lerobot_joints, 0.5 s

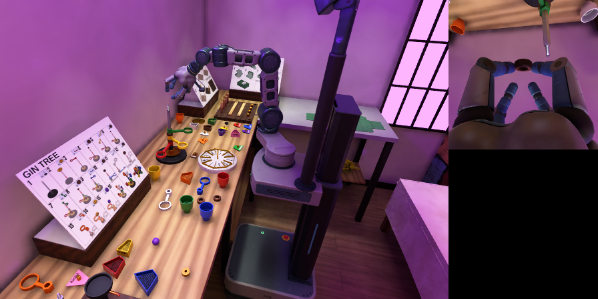R joints 62 -79 1 96 22 41 -43, 633 -102 357, 68 -9 -73, 59 66 47, 42, tips 0 -33 157, 33 0 157, 0 28 156, -30 0 156. Torso joints 593. Base. Camera 90 1104 802, 18 -84 -51, -97 -24 4
{"j1.pos": 62.0, "j2.pos": -79.1, "j3.pos": 1.2, "j4.pos": 95.6, "j5.pos": 22.1, "j6.pos": 40.8, "j7.pos": -43.1, "grip.pos": 26, "thumb_x.pos": 0.0, "thumb_y.pos": -33.3, "thumb_z.pos": 157.3, "index_x.pos": 33.5, "index_y.pos": 0.0, "index_z.pos": 157.4, "middle_x.pos": 0.0, "middle_y.pos": 28.2, "middle_z.pos": 156.1, "ring_x.pos": -30.0, "ring_y.pos": 0.0, "ring_z.pos": 156.4, "t1.pos": 592.9, "forward.pos": 0.0, "left.pos": 0.0, "turn_left.pos": 0.0}

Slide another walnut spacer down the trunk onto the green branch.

{"j1.pos": 58.8, "j2.pos": -78.9, "j3.pos": 3.8, "j4.pos": 94.7, "j5.pos": 17.9, "j6.pos": 37.0, "j7.pos": -41.6, "grip.pos": 27, "thumb_x.pos": 0.0, "thumb_y.pos": -31.9, "thumb_z.pos": 156.8, "index_x.pos": 32.0, "index_y.pos": 0.0, "index_z.pos": 155.9, "middle_x.pos": 0.0, "middle_y.pos": 29.4, "middle_z.pos": 155.9, "ring_x.pos": -31.1, "ring_y.pos": 0.0, "ring_z.pos": 156.2, "t1.pos": 592.9, "forward.pos": 0.1, "left.pos": 0.0, "turn_left.pos": 0.0}
